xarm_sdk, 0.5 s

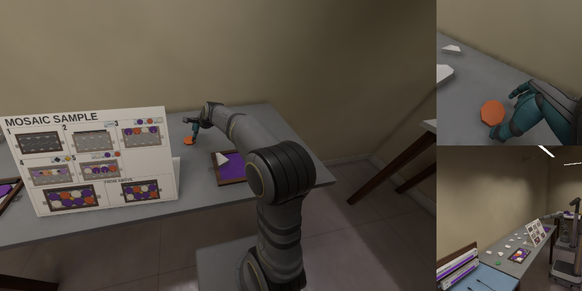R 569 136 901, 4 39 -92, 99 -10 0, 44, tips 12 1 104, 13 77 105, 6 37 62. Base. Head -12 44. Camera 20 142 1345, 70 -15 -69, -21 -98 0
arm.set_servo_cartesian([568.8, 136.4, 900.6, -179.9, -23.0, 84.0])
arm.set_gripper_position(464)
arm.move_thumb(12.2, 0.5, 104.1)
arm.move_index(12.7, 77.3, 105.3)
arm.move_middle(5.5, 36.9, 62.4)
base.move(0.0, 0.0, 0.0)
head.move(-12.1, 43.9)

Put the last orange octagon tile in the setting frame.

arm.set_servo_cartesian([577.7, 155.4, 889.6, -180.2, -22.3, 83.3])
arm.move_thumb(12.3, 0.7, 104.1)
arm.move_index(12.7, 77.1, 105.3)
arm.move_middle(5.6, 37.0, 61.8)
